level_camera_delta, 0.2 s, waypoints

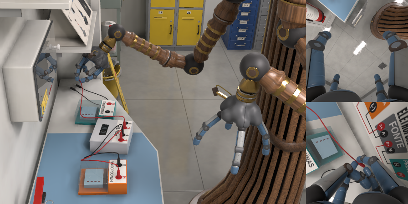R -314 980 1814, -61 76 -23, -39 -2 92, 0, tips 0 35 121, 12 -1 179, 0 45 178, -9 -1 178. L 274 809 1086, -10 99 3, 6 -2 100, 195, tips 0 110 179, 110 0 179, 0 -110 179, -110 0 179. Base. Camera 1127, 2 52 86, 100 -3 0

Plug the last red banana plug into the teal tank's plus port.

R536479499472518493500t500500501i487501492m500500500r513499492 L501500500500500500500 B500500500
